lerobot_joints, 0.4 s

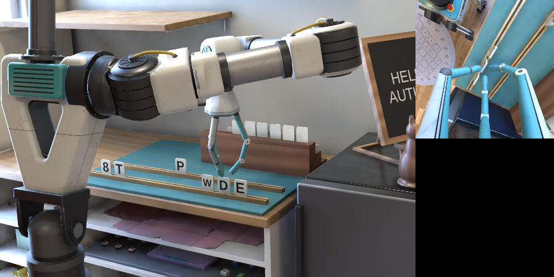R joints 116 61 -108 123 -85 83 -116, 426 -200 80, 0 0 -100, 100 -7 0, 21, tips 0 -17 199, 15 9 199, -14 9 200. Torso joints 232. Base. Camera -1032 -938 615, 85 46 -27, 46 -89 -5
{"j1.pos": 116.1, "j2.pos": 61.3, "j3.pos": -107.9, "j4.pos": 123.2, "j5.pos": -85.1, "j6.pos": 83.1, "j7.pos": -115.8, "grip.pos": 12, "thumb_x.pos": 0.0, "thumb_y.pos": -16.9, "thumb_z.pos": 199.4, "index_x.pos": 14.7, "index_y.pos": 8.5, "index_z.pos": 199.3, "middle_x.pos": -14.2, "middle_y.pos": 8.5, "middle_z.pos": 199.7, "t1.pos": 232.0, "forward.pos": 0.0, "left.pos": 0.0, "turn_left.pos": 0.0}

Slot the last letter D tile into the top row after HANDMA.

{"j1.pos": 114.2, "j2.pos": 61.1, "j3.pos": -108.6, "j4.pos": 123.3, "j5.pos": -87.1, "j6.pos": 81.5, "j7.pos": -115.3, "grip.pos": 9, "thumb_x.pos": 0.0, "thumb_y.pos": -13.4, "thumb_z.pos": 199.4, "index_x.pos": 11.7, "index_y.pos": 7.0, "index_z.pos": 199.3, "middle_x.pos": -10.2, "middle_y.pos": 6.0, "middle_z.pos": 199.7, "t1.pos": 232.0, "forward.pos": 0.0, "left.pos": 0.1, "turn_left.pos": 0.0}
